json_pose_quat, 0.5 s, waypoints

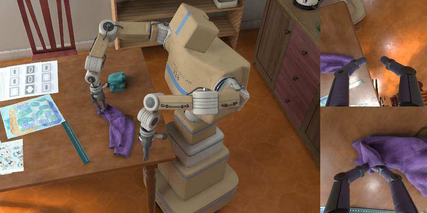R 443 -262 796, -5 12 -99, -29 95 13, 0, tips 0 -16 144, 0 0 145. L 449 205 937, 8 -3 -100, 49 87 1, 30, tips 0 24 146, 0 -23 147. Base. Camera 938 1076 2265, -38 -58 -72, -84 54 1
{"right": {"position": [0.443, -0.262, 0.796], "rotation": [0.015, 0.146, -0.987, -0.062], "gripper": 0.000, "thumb": [0.000, -0.016, 0.144], "index": [0.000, 0.000, 0.145]}, "left": {"position": [0.449, 0.205, 0.937], "rotation": [0.040, 0.252, 0.967, -0.003], "gripper": 0.030, "thumb": [0.000, 0.024, 0.146], "index": [0.000, -0.023, 0.147]}, "base": [0.000, 0.000, 0.000]}

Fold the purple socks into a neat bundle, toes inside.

{"right": {"position": [0.472, -0.203, 0.796], "rotation": [0.013, 0.186, -0.980, -0.062], "thumb": [0.000, 0.013, 0.129], "index": [0.000, -0.038, 0.113]}, "left": {"position": [0.449, 0.205, 0.936], "index": [0.000, -0.024, 0.147]}, "base": [-0.009, -0.021, -0.077]}
